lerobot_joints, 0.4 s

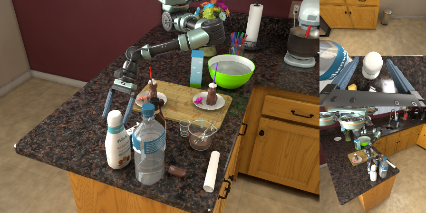R joints -8 100 102 123 129 60 -78, 373 -386 231, 41 -50 -76, -78 -63 0, 79. Torso joints 745. Camera 1292 -585 921, -76 31 -57, 38 92 0
{"j1.pos": -8.4, "j2.pos": 100.4, "j3.pos": 102.1, "j4.pos": 122.7, "j5.pos": 128.7, "j6.pos": 60.1, "j7.pos": -78.4, "grip.pos": 99, "t1.pos": 744.8}

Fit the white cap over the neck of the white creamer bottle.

{"j1.pos": -9.2, "j2.pos": 101.3, "j3.pos": 101.0, "j4.pos": 123.7, "j5.pos": 127.5, "j6.pos": 60.5, "j7.pos": -78.3, "grip.pos": 99, "t1.pos": 744.8}
